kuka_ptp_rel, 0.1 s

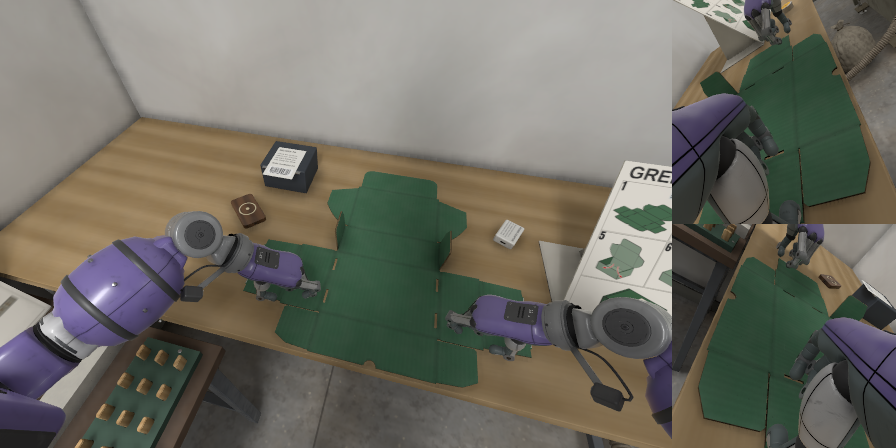R joints 34 52 -36 105 83 -54 -54, 391 -166 31, 3 10 -99, 27 96 11, 30, tips 16 16 107, 16 78 108, 6 44 75, -10 40 66. L joints 26 41 -18 104 76 -68 -58, 391 170 32, 3 -10 -99, -26 96 -11, 30, tips 16 -16 107, 16 -78 108, 6 -44 75, -10 -40 66. Torso joints 469. Base. Camera 142 19 574, 63 16 -76, 24 -97 0

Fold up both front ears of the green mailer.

R: PTP_REL {A1 -0.45, A2 -0.56, A3 -0.58, A4 -0.92, A5 -0.26, A6 0.84, A7 -0.88}
L: PTP_REL {A1 -0.61, A2 -0.48, A3 -0.39, A4 -0.83, A5 -0.36, A6 0.88, A7 -1.01}
L: GRIP(30.5)
